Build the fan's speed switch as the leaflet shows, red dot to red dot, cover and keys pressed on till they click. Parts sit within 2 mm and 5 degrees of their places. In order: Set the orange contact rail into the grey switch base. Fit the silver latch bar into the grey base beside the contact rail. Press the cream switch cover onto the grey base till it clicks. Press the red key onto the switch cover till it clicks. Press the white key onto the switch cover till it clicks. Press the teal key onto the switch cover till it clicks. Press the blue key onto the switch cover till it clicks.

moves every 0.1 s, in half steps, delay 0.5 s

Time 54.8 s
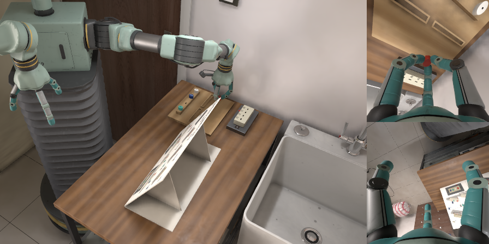C545 R399674438500600500599500513142t500418647i571541647m429541647e331630429 L556732528499600501450499587013t500514646i514492646m488493646e512644482

L534514496499500497500
L513504498
Lt500490495i486509492m513505494
L497496501
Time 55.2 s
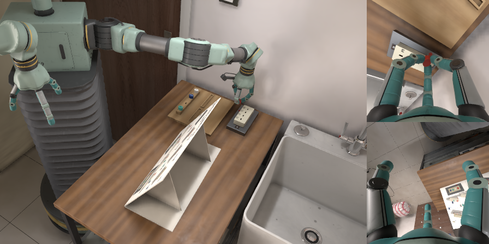C545 R399674438500600500599500513142t500418647i571541647m429541647e331630429 L580732524498600501451498587012t500514646i514492646m488493646e521655496

hold
Li486510492m513506493
L498504503497500498500
L498510503
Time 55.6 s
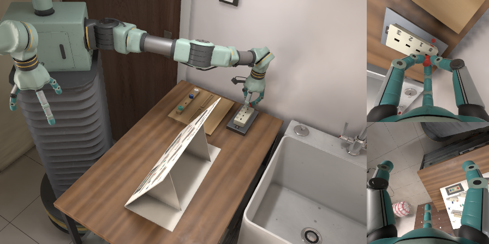C545 R399674438500600500599500513142t500418647i571541647m429541647e330630429 L587735523498600501451499587012t500514646i514492646m488493646e523659501

L496514503497502498500
L496514503
L496510503
hold
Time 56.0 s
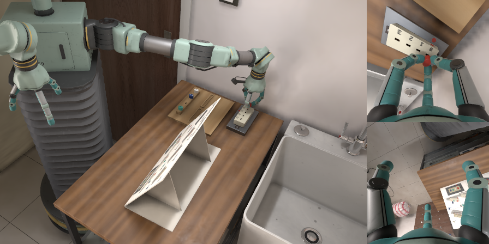C545 R399674438500600500599500513142t500418647i571541647m429541647e331630429 L587735523499600500451499587013t500514646i514492646m488493646e523659501

hold
hold
hold
hold
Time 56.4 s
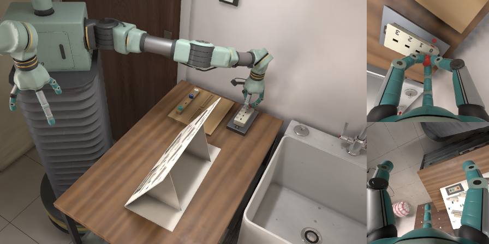C545 R399674438500600500599500513142t500418647i571541647m429541647e331630429 L587737523500600499452501588013t500514646i514492646m488493646e523660501

hold
L496494503
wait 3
L496504500
L497512501
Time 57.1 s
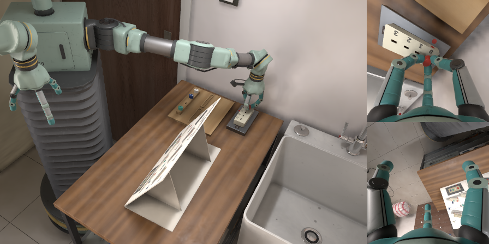C545 R399674438500600500599500513142t500418647i571541647m429541647e331630429 L587738523500600499452501588013t500514646i514492646m488493646e523661501

L497518501
L496518503
L496512503
Lt501488494i483510490m515506492
Lt501487493i482511488m517508490
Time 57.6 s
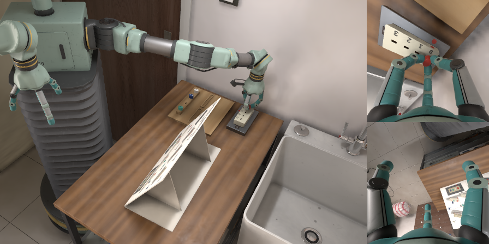C545 R399674438500600500599500513142t500418647i571541647m429541647e331630429 L587739523500600499452501588013t500514646i514492646m488493646e523661501

Lt501486493i480513487m519509489
Lt501486493
Lt501490495i485510491m514507492
L497502501t500496499i495503498m505502498
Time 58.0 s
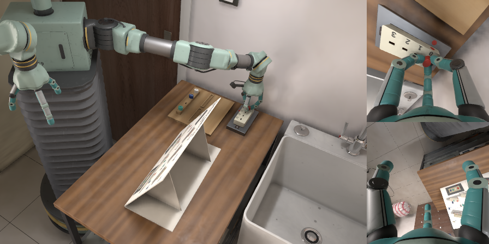C545 R398674438500600500599500513142t500418647i571541647m429541647e331630429 L587740523500600499452501588012t500513646i514492646m488493646e523662502

L497500501t500501500i501500500m499500500
L497498501t500502500i501499500m498499500
Lt500503500i502499500m497499500
Lt500504500i503498500m497498500
Lt500508501i505497501m494496501
Lt500509501i506496501m493496501
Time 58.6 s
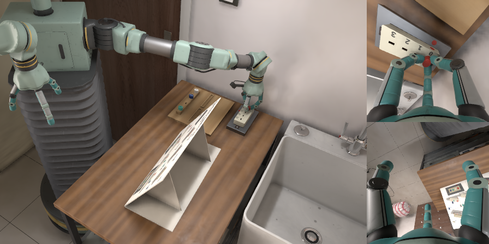C545 R399674438500600500599500513142t500418647i571541647m429541647e331630429 L587740524500600499452501588014t500514646i515491646m488492646e523662502

L495494502t500509501i506496501m493496501
L495476504t500507501i505497501m494496501
L489456508i502499501m497498501e496470491
L461446524t500492498i490506496m510506496e487448470
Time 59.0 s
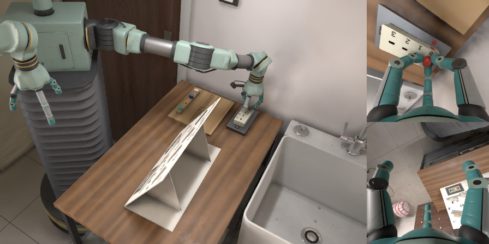C545 R399674438500600500599500513142t500418647i571541647m429541647e331630429 L587740523500600499452501588019t500517645i517490646m485492645e523662502

L426452541t500480492i476514487m524514487e478436453
L399468558t500497499i496503498m504502498e474442449
L386482564t500506503i507496504m492496504e475446458
L381492569
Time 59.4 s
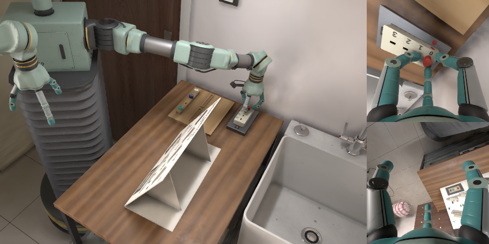C545 R399674438500600500599500513142t500418647i571541647m429541647e331630429 L587738524500600499452501588037t500527646i523487647m478487647e523660501

L381498569t500504502
L380500570502498501500
L381498569
L379496568
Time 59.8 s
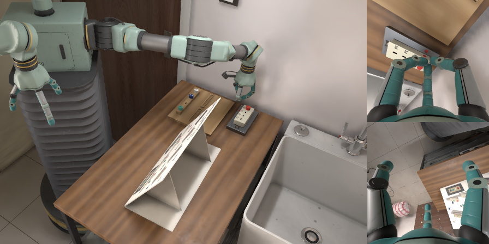C545 R399674438500600500599500513142t500418647i571541647m429541647e330630429 L573732532501600498452502588017t500519644i513493643m487493643e519649493

L382498567
L392510561
L408522554
L437538538
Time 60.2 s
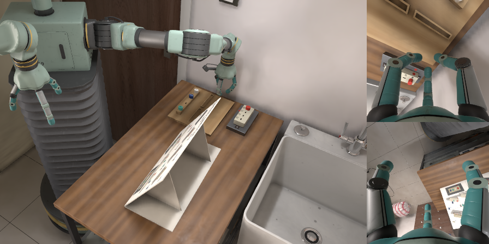C545 R399674438500600500599500513142t500418647i571541647m429541647e331630429 L553732543501600499451501587029t500523646i519489646m480489646e517642492

L462544522
L482534511
hold
hold
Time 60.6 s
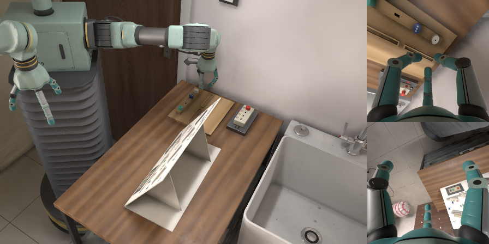C545 R399674438500600500599500513142t500418647i571541647m429541647e331630429 L534733553501600499451501587029t500523646i519489646m480489646e518640496

hold
hold
hold
L499498502
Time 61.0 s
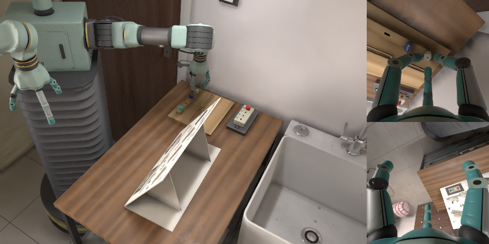C545 R399674438500600500599500513142t500418647i571541647m429541647e331630429 L529740556500600499451501587029t500523646i520489646m480489646e520643499

L499500502
L501500503
hold
L499498502
hold
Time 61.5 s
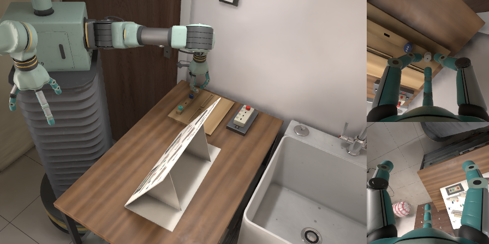C545 R399674438500600500599500513142t500418647i571541647m429541647e331630429 L529740556500600499451501587029t500523646i520489646m480489646e520643499

hold
L497510501502498501500
L497524501t500496500i497502500m503501500
L497526501t500489500i491505500m509505500
L497518501t500496499i495503498m505503498
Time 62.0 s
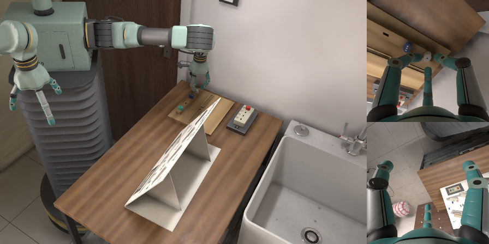C545 R399674438500600500599500513142t500418647i571541647m429541647e331630429 L530740556500600499451501587029t500523646i520489646m480489646e520643499

L497508501t500498500i498501500m502501500
Lt500499500i499501500m501500500
Lt500492497i491505496m509505496
Lt500486494i483510491m516509491
Lt500489495i486508492m513508493
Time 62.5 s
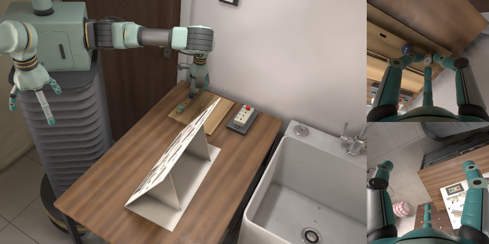C545 R399674438500600500599500513142t500418647i571541647m429541647e331630429 L530743556500600500450500587022t500519647i517490647m483490647e521645499

hold
hold
Lm512506493
hold
